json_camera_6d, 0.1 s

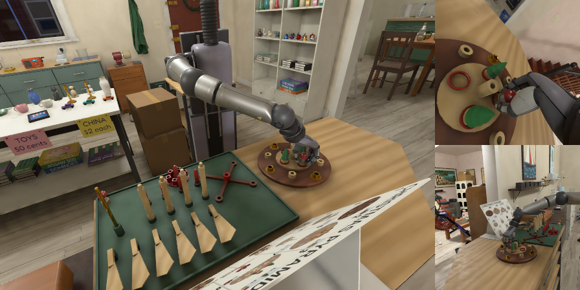R 289 50 693, 7 84 53, 99 -12 7, 18, tips 13 22 104, 18 53 105, 4 52 106, -11 46 102. Base. Camera 485, -7 -84 -54
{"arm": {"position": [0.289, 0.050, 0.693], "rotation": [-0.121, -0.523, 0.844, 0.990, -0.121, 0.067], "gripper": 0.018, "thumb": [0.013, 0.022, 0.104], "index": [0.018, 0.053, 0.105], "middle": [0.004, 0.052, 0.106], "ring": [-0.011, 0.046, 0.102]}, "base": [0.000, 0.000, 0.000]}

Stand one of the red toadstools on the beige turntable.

{"arm": {"position": [0.289, 0.050, 0.693], "rotation": [-0.121, -0.521, 0.845, 0.990, -0.121, 0.068], "gripper": 0.018, "thumb": [0.013, 0.021, 0.104], "index": [0.018, 0.054, 0.105], "middle": [0.004, 0.053, 0.106], "ring": [-0.011, 0.047, 0.102]}, "base": [0.000, 0.000, 0.000]}
